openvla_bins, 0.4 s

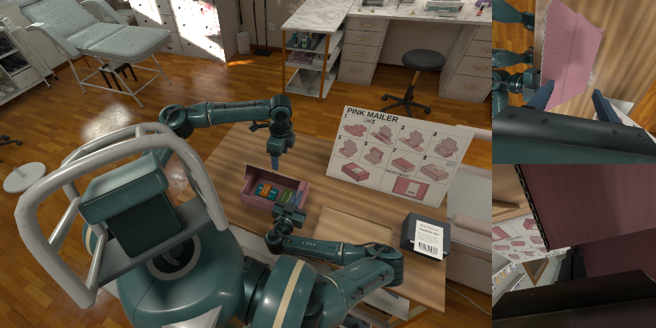R 192 110 928, 47 -65 59, -88 -30 37, 2. L 116 -20 872, 10 65 75, 45 -70 55, 72. Base. Camera 897, -10 -66 -74

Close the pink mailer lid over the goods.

128 128 128 128 128 128 0 127 142 130 128 128 128 167 128 128 128
